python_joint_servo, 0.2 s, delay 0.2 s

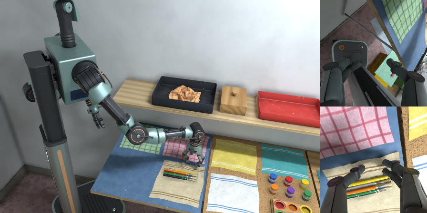R joints 24 25 60 25 -85 44, 526 -441 822, 3 4 -100, 56 -83 -2, 39, tips 0 -28 145, 12 28 147, -12 28 147. L joints -48 -7 126 31 -74 80, 187 92 834, 14 -54 -83, 1 -84 55, 59, tips 0 39 146, 12 -38 146, -12 -38 146. Torso joints 810. Base. Camera -216 -1330 1975, 42 71 -56, 87 -49 2
right.servo_j([0.412, 0.435, 1.051, 0.444, -1.481, 0.763])
right.gripper.move(0.039)
right.move_thumb(0.000, -0.028, 0.145)
right.move_index(0.012, 0.028, 0.147)
right.move_middle(-0.012, 0.028, 0.147)
left.servo_j([-0.845, -0.114, 2.199, 0.533, -1.284, 1.398])
left.gripper.move(0.059)
left.move_thumb(0.000, 0.039, 0.146)
left.move_index(0.012, -0.038, 0.146)
left.move_middle(-0.012, -0.038, 0.146)
torso.move(0.810)
base.move(0.000, 0.000, 0.000)

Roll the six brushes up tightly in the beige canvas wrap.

right.servo_j([0.353, 0.441, 1.139, 0.449, -1.505, 1.113])
right.gripper.move(0.020)
right.move_thumb(0.000, -0.016, 0.144)
right.move_index(0.012, 0.017, 0.145)
right.move_middle(-0.012, 0.017, 0.145)
base.move(0.000, 0.000, -0.001)
